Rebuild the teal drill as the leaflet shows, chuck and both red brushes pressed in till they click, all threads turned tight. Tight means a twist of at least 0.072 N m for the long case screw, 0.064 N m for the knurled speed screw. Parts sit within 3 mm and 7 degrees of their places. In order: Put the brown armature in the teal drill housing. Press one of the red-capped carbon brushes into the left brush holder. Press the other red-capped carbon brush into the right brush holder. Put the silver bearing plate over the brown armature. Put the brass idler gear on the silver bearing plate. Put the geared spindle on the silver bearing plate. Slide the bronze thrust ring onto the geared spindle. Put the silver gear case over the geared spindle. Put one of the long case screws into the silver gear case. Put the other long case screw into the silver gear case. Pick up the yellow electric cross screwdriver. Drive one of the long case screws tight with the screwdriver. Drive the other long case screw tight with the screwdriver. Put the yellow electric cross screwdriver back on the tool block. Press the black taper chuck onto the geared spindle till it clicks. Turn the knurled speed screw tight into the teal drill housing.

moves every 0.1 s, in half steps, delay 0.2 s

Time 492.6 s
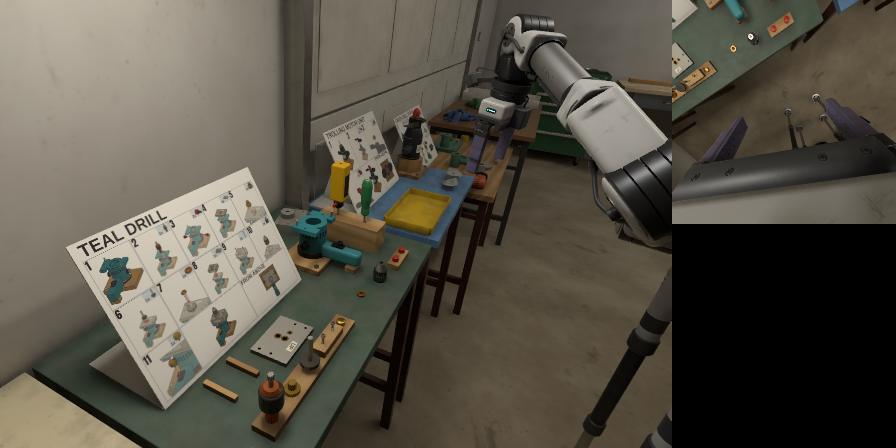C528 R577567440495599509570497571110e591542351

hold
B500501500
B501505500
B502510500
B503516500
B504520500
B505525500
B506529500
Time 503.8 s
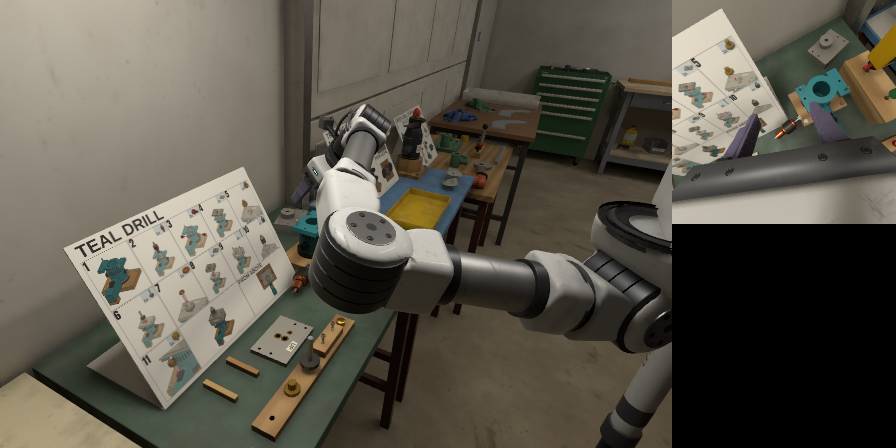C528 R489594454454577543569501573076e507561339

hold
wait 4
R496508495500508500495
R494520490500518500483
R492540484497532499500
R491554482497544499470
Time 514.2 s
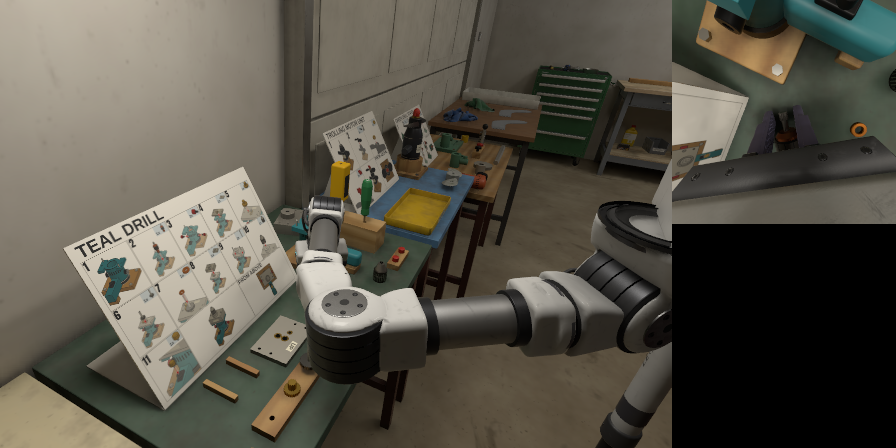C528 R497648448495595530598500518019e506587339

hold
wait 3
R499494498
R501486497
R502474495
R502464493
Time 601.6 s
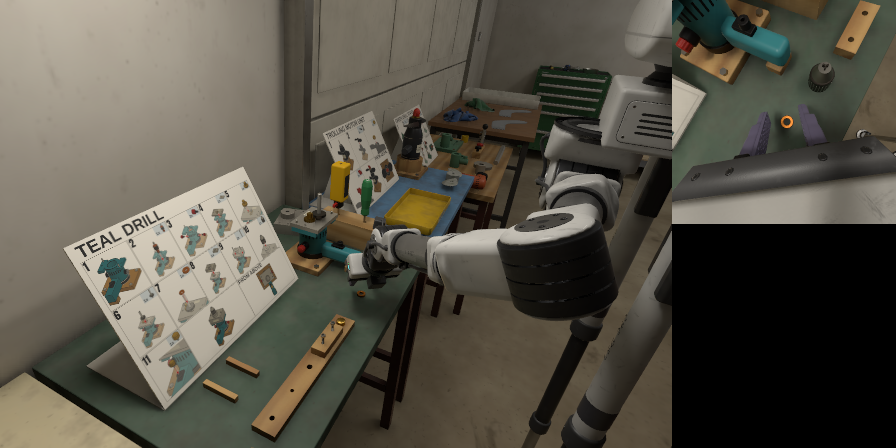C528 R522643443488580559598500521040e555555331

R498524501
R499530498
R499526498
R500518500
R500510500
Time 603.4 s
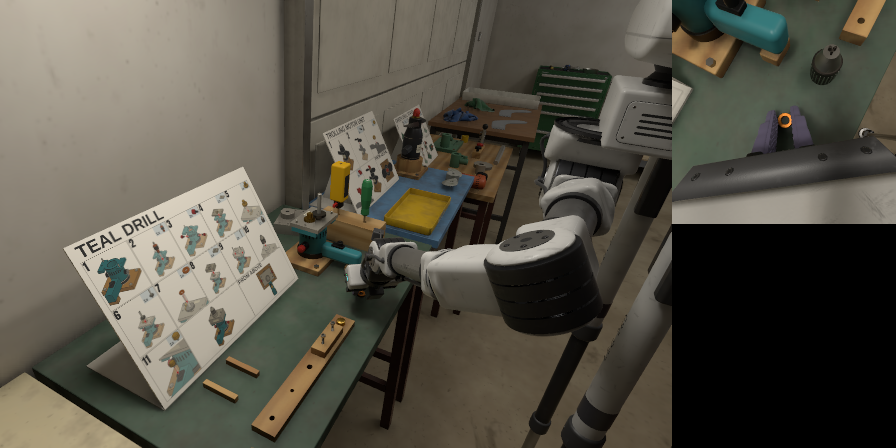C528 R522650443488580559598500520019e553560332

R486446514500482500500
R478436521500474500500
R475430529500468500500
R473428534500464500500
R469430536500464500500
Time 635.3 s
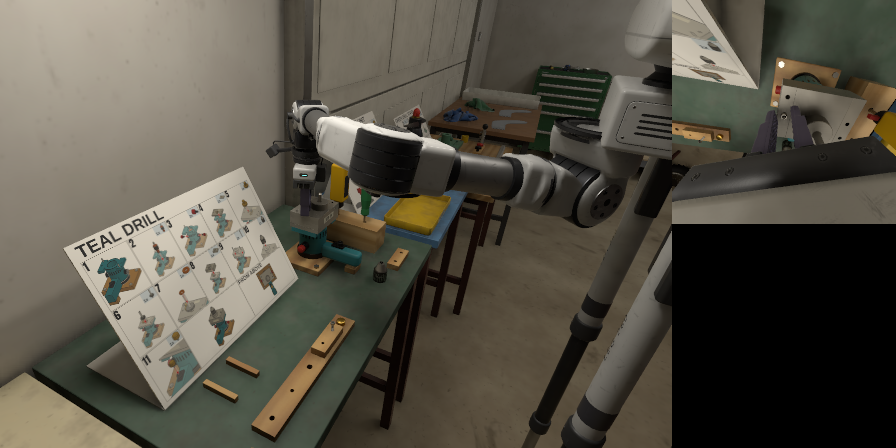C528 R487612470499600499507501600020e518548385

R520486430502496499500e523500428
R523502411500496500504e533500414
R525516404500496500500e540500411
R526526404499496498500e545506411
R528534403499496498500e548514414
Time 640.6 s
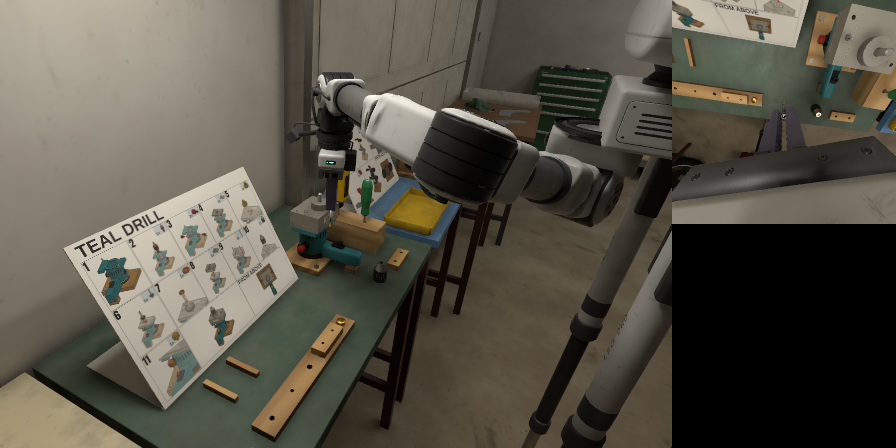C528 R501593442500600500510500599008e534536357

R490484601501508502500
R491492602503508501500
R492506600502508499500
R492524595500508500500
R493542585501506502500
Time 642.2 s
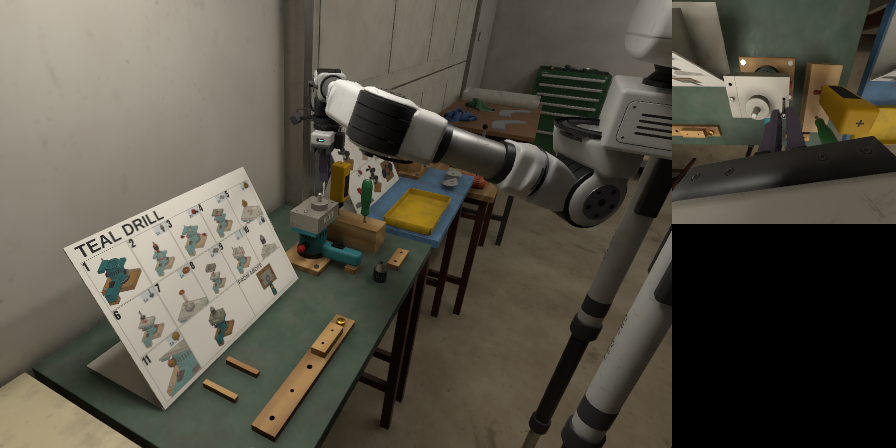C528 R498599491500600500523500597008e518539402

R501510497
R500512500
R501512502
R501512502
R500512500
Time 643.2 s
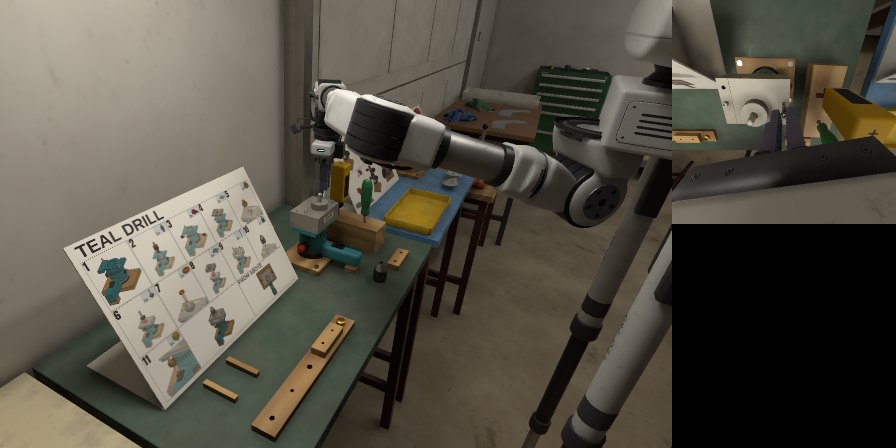C528 R498605491499600501523499597008e518542401

R500512500
R500512500
R500512500
R500512500
R500510500
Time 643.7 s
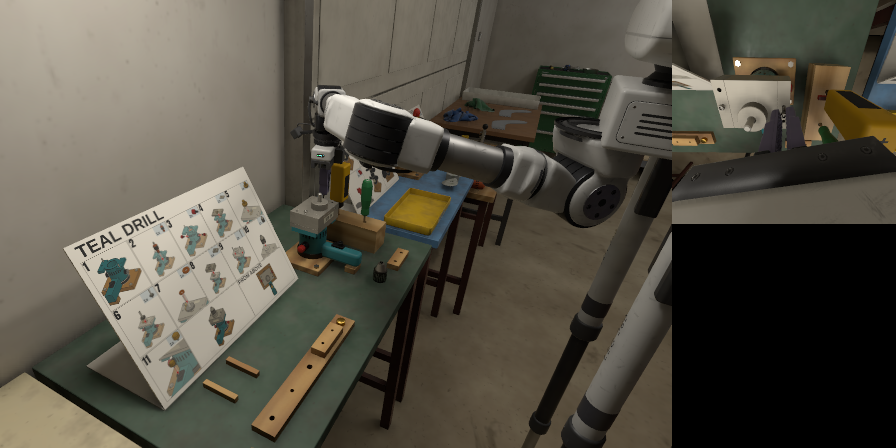C528 R498608491499600501523499597008e517543401

R500510500
R500512500
R500512500
R500512500
R500510500
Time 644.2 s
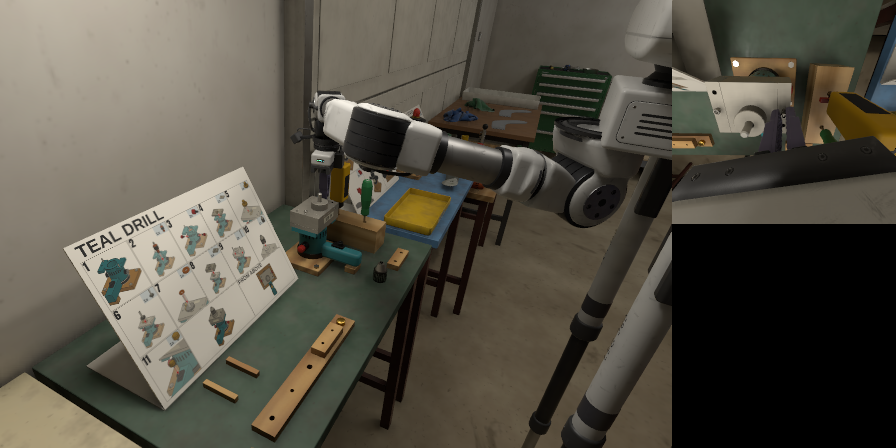C528 R498611491499600501523499597008e517545401

R500508500
R500506500
hold
R500500500
hold
hold
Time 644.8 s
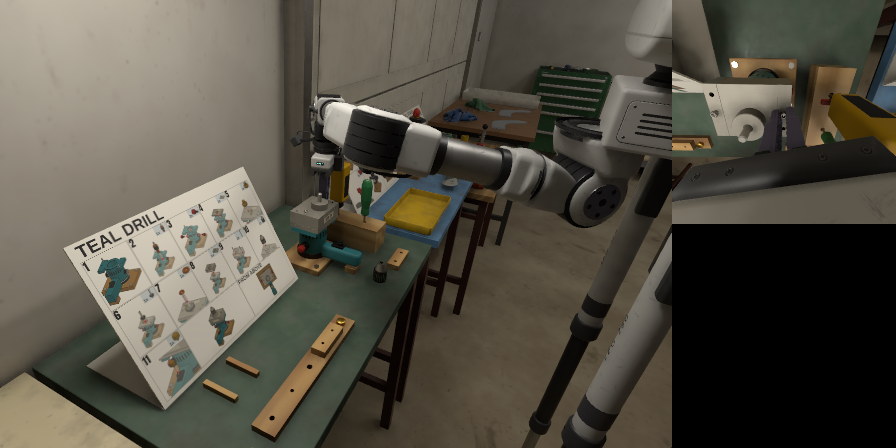C528 R498613491499600501523499597008e517546401

hold
hold
hold
R500500500500500500512
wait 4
R500494500
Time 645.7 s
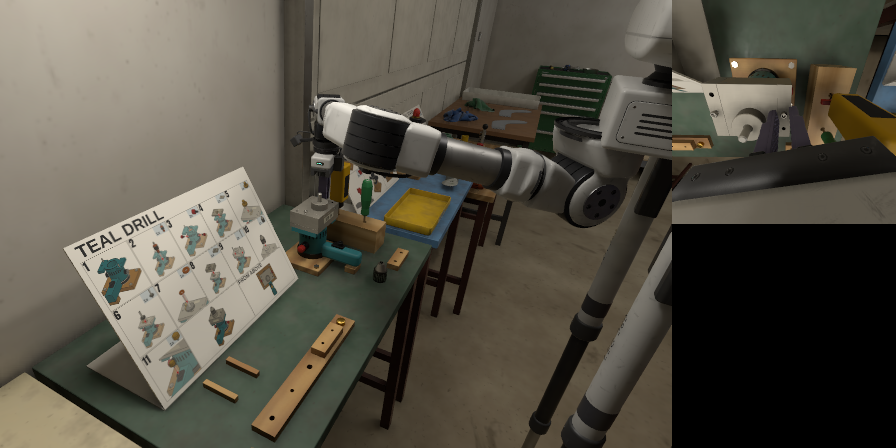C528 R498613491499600501523499597020e517546401

R503484501500502500508
R504462505500504500500
R506442509500508500516
R510424520498514501500
R517418532498518501517
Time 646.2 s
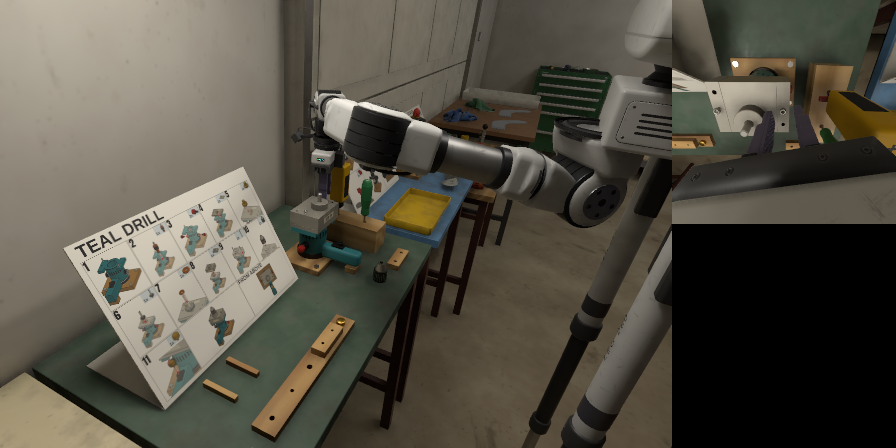C528 R498609491499600501524499597028e517544402

R525422546499520498500
R529434557499520498508
R532462565499520498500
R534492564500518500500
R525514548500512500500
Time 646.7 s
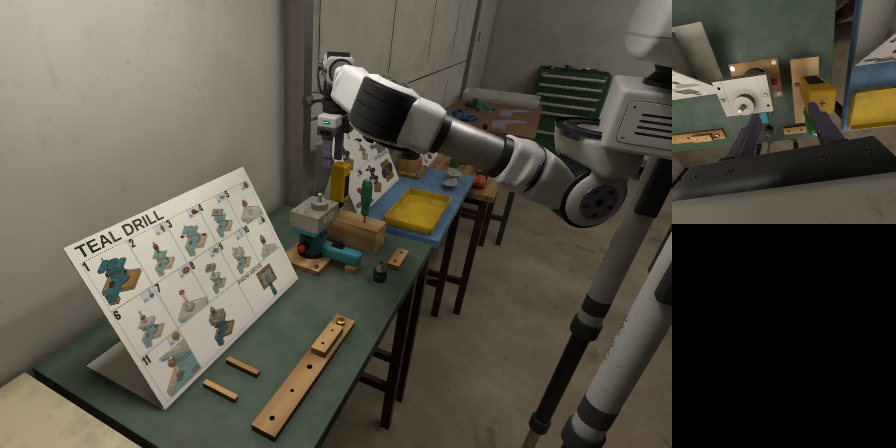C528 R504589501500600500539500592065e520535411

R516520530500508500500
R508516514
hold
hold
hold
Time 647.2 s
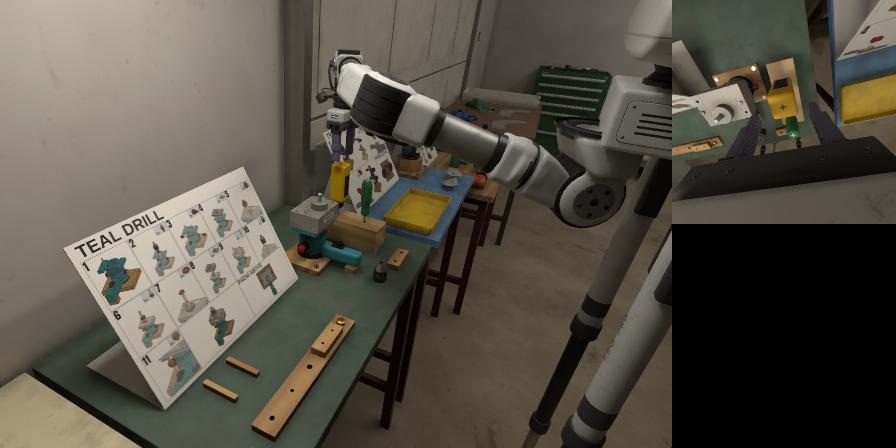C528 R510591512500600500549500587066e520537422

hold
R498508501
R496518501
R496532501
R496540501
R496544501
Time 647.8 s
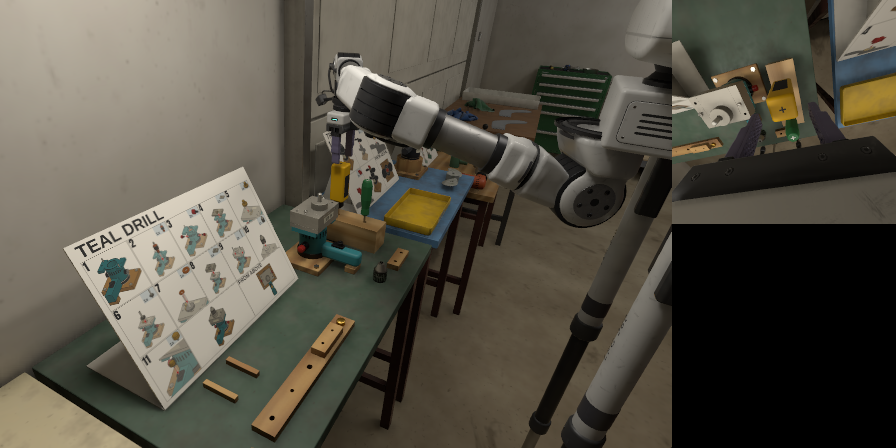C528 R509593512500600500549500587066e520538422

R497544499
R500544500
R500544500
R500542500
R500538500
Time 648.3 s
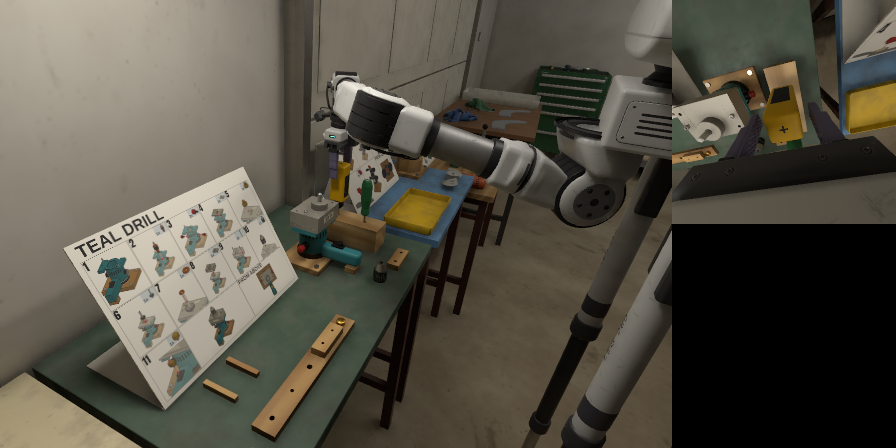C528 R509604512500600500549500587066e519543422

R500530500
R500520500
R500508500500498500500
R500502500
hold
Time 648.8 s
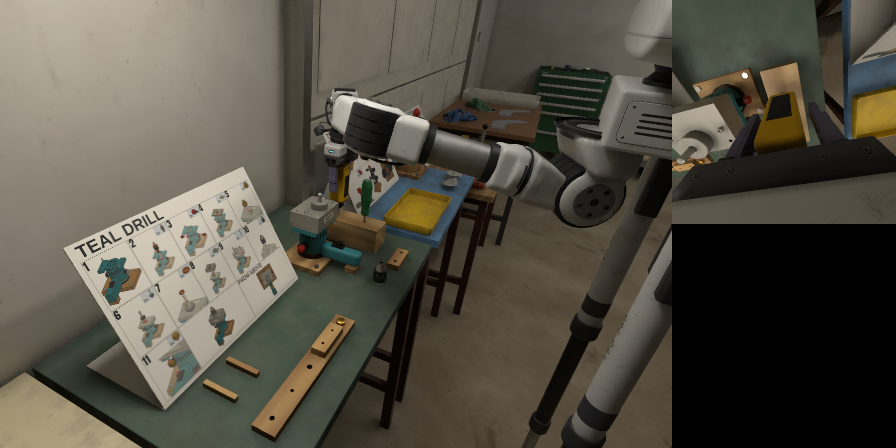C528 R509613512500600500549500587066e518547422

R500500500500500500460
R500500500500500500460
R500500500500500500460
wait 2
R500500500500500500460
R500500500500500500490
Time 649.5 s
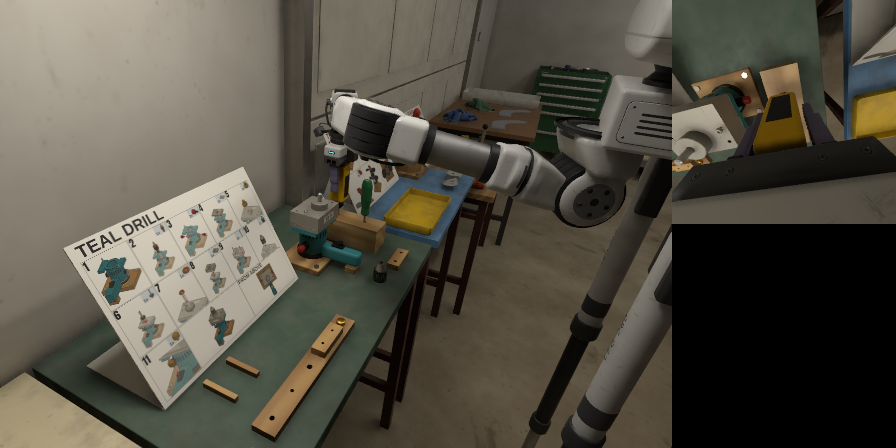C528 R509613512500600500548500588043e518547422

R499500498500500500490
R499500498500500500490
hold
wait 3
R500486500
R500470500
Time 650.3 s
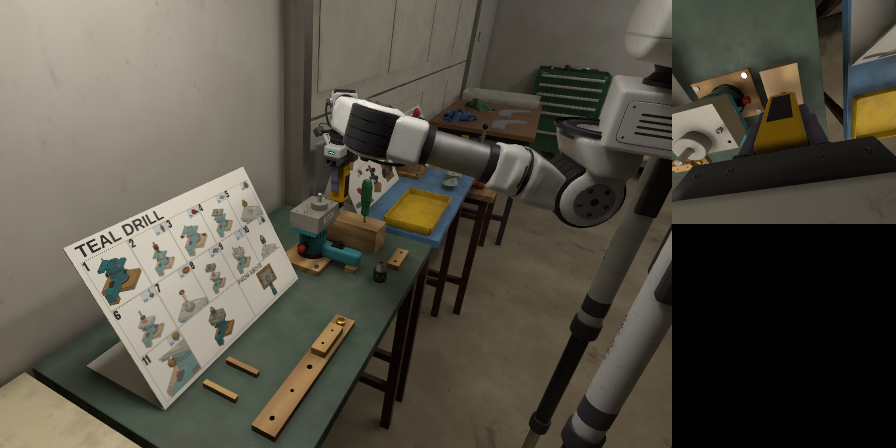C528 R509613512500600500548500588042e518548421

R500442500
R499422498
R498410494
R493408488
R484408470
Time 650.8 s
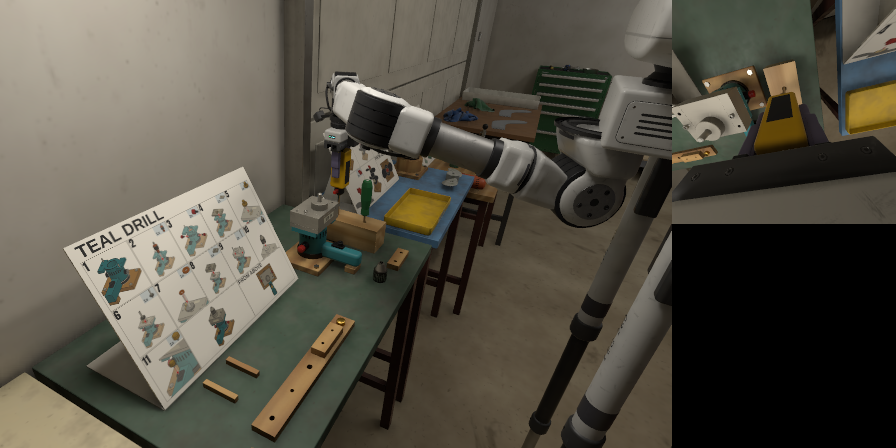C528 R508600512500600500548500588042e519542421

R478410455
R472414440
R469418433
R464424426
R460432421
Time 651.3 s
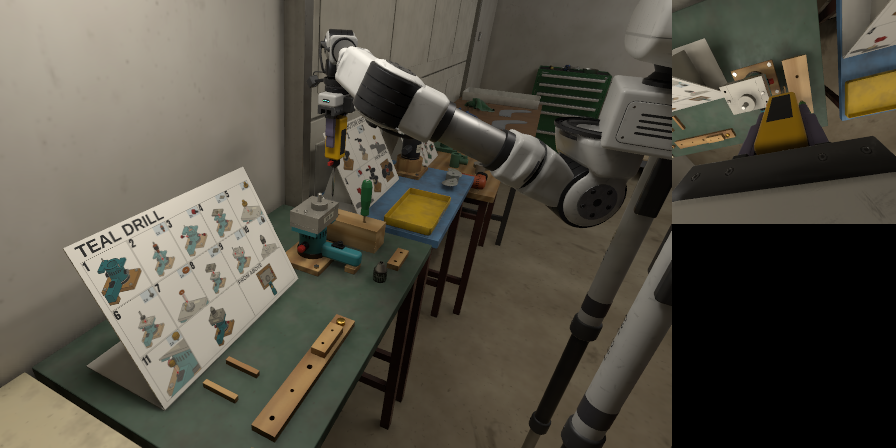C528 R503577501500600500548500588042e521531414

R458448415497500499500
R457466414
R460496421
R467522432
R476536451
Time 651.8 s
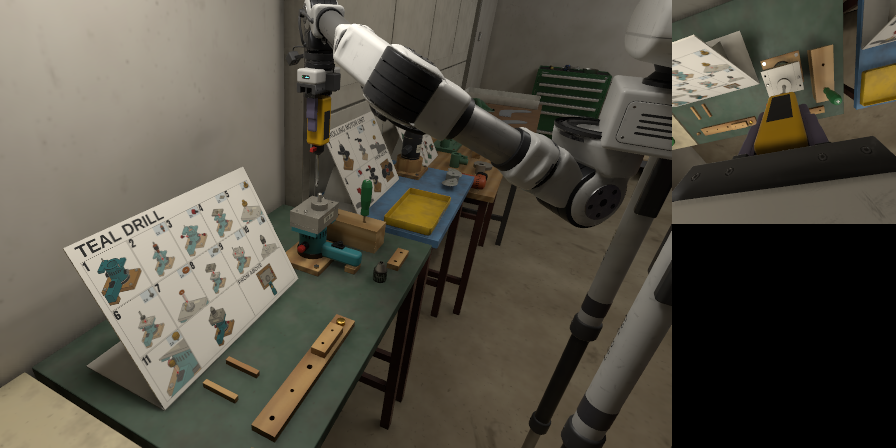C528 R492564479500600499548501588042e524525399

R487532473
R496518491
hold
hold
hold
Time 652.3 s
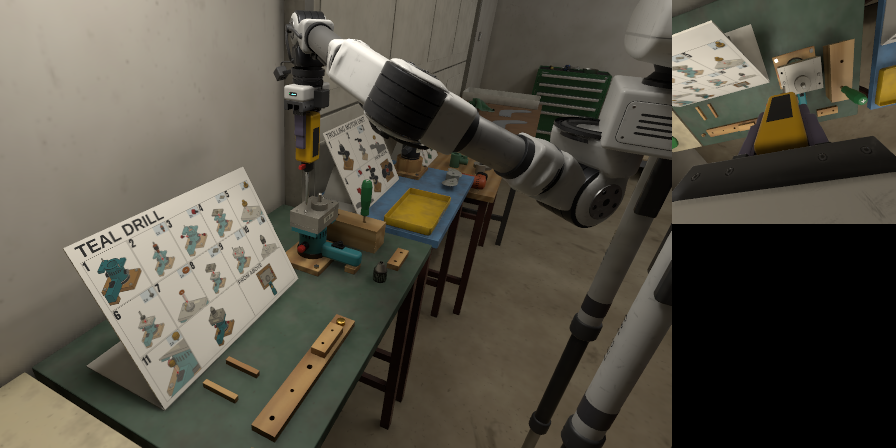C528 R487571470500600499548501588042e524529389

hold
R498500501
R496504501
R497508503
R499508503
R500508500
R501510497
R501510497e494516496
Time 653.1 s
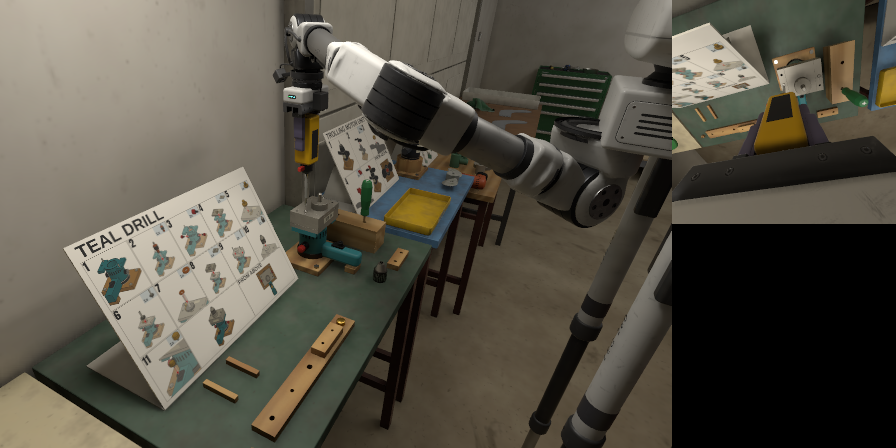C528 R487572471500600499548501588042e523529390

R500510500e495514498
R501510502e497506499
R500506500e499504498
R500498500
hold
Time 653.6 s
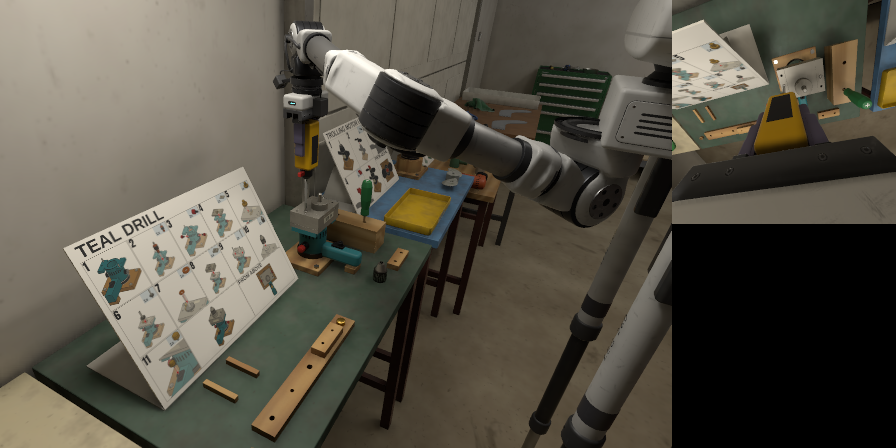C528 R487575471500600499548501588042e522532389

hold
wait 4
R500500500
R500504500
R500508500
R500510500
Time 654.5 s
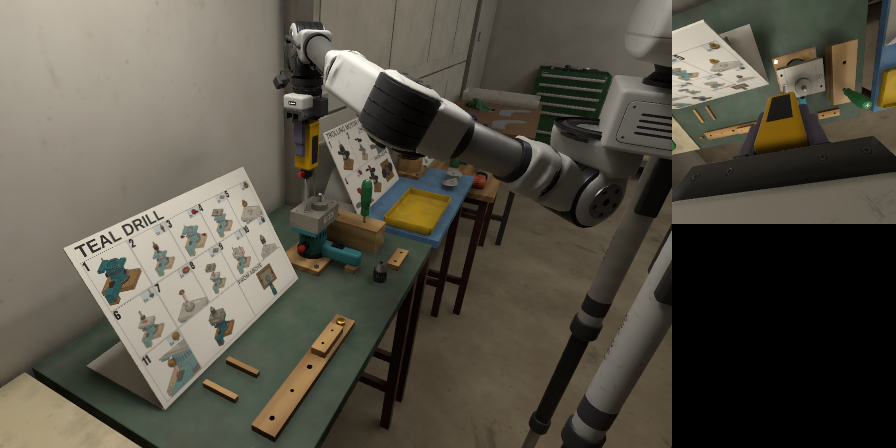C528 R487575471500600499548501588042e522532389

hold
hold
hold
hold
hold
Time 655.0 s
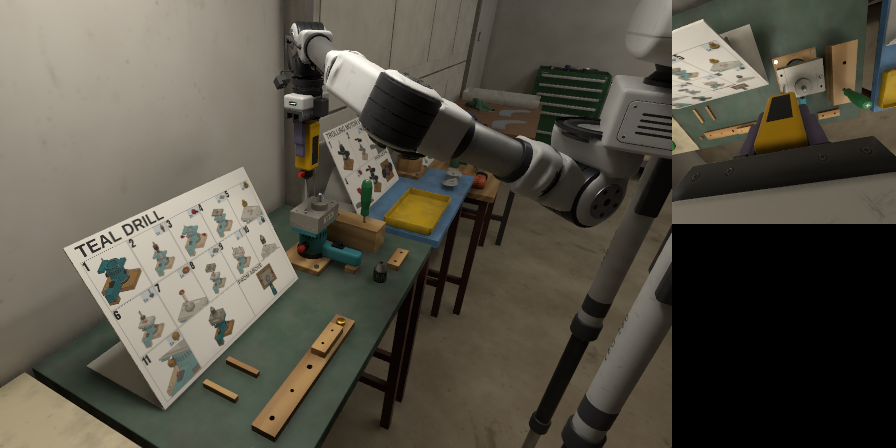C528 R487575471500600499548501588042e522532389

hold
hold
hold
R500510500
hold
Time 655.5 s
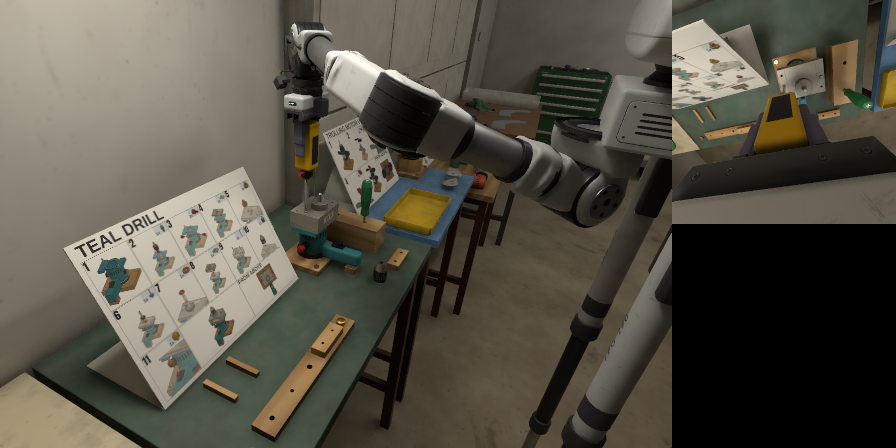C528 R487576471500600499548501588042e522532389

R498510501
hold
hold
hold
hold
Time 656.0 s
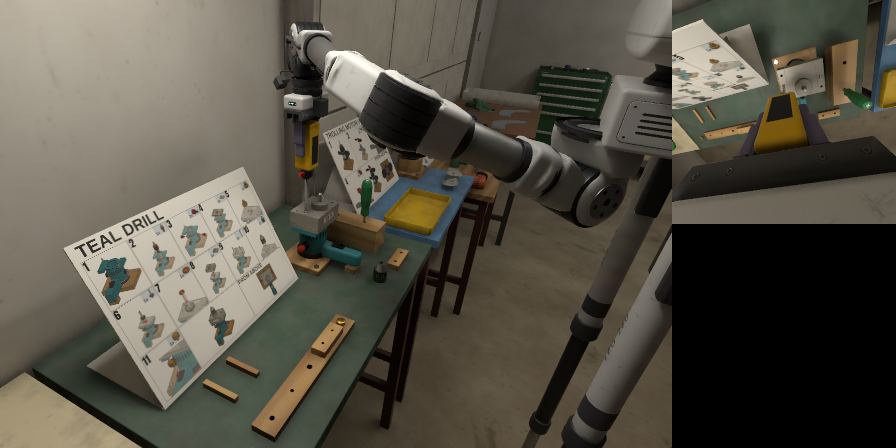C528 R487576471500600499548501588042e522532389

hold
hold
hold
R500508500
hold
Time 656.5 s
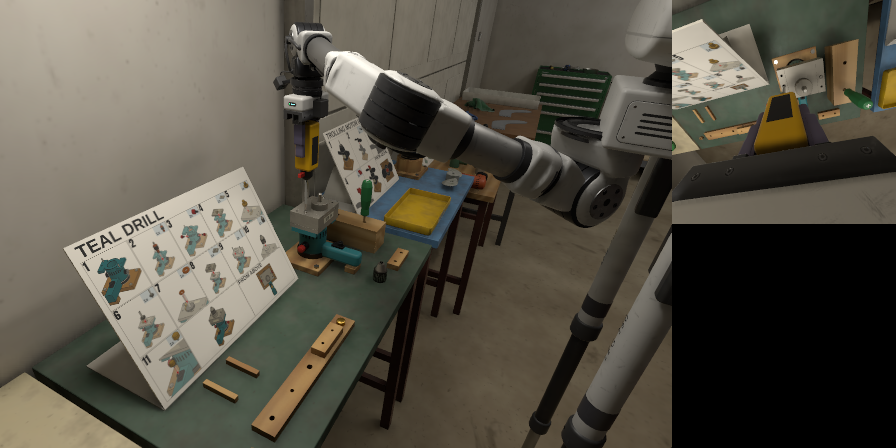C528 R487576471500600499548501588042e522532389

R500510500
hold
hold
hold
hold
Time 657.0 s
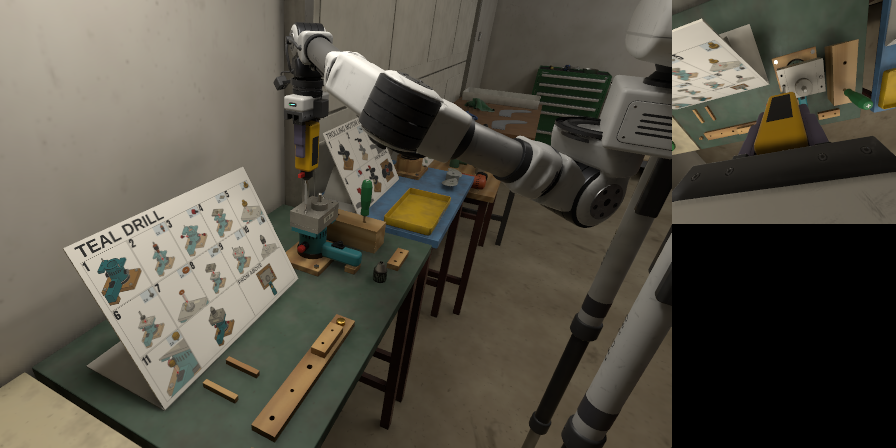C528 R487576471500600499548501588042e522532389

hold
hold
hold
hold
R498510501
